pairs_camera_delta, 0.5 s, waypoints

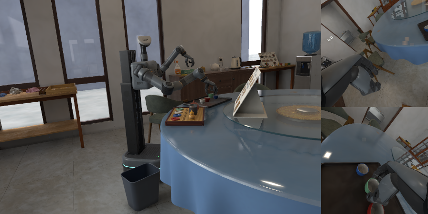R 449 -120 2053, 7 97 23, 100 -5 -8, 40, tips 17 18 123, 26 75 125, 6 75 124, -13 40 62. L 327 -460 2577, 6 97 23, -98 2 19, 22, tips 17 -28 123, 25 -66 125, 6 -66 124, -13 -40 67. Base. Camera 1212, -7 -97 -23

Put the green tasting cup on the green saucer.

R: position x=-77 y=-33 z=-93 rotation rx=-0.4 ry=-7.7 rz=-1.8 grip=-15 thumb thumb_x=+1 thumb_y=+12 thumb_z=-2 index index_x=-1 index_y=-6 index_z=-1 middle middle_x=+0 middle_y=-7 middle_z=-2 ring ring_x=+0 ring_y=+1 ring_z=-4 | L: position x=+0 y=+0 z=+0 grip=+1 thumb thumb_x=+0 thumb_y=+0 thumb_z=+0 index index_x=+0 index_y=+0 index_z=+0 middle middle_x=+0 middle_y=+0 middle_z=+0 ring ring_x=+0 ring_y=+0 ring_z=+0 | base forward=+0 left=+0 turn_left=+0.0
